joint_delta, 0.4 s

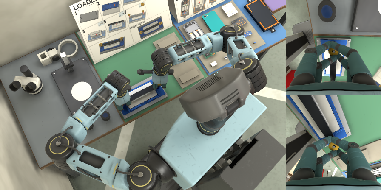R joints 42 42 -64 126 56 -102 116, 340 -118 869, 0 0 -100, 73 -68 0, 0, tips 19 -8 132, 19 1 129, -19 11 132, -19 4 127. L joints 77 31 -96 110 74 -82 -113, 387 59 869, 0 1 -100, 97 -25 0, 0, tips 20 -2 127, 19 -9 132, -19 4 125, -19 12 133. Torso joints 712. Base. Camera 24 297 2151, 24 -24 -94, -69 -72 1

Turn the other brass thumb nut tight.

R436469565500458452941500t500514494i500489494m500480490r500506497 L527498473499518520031500t499498500i500518491m500503498r500478489 B500500500
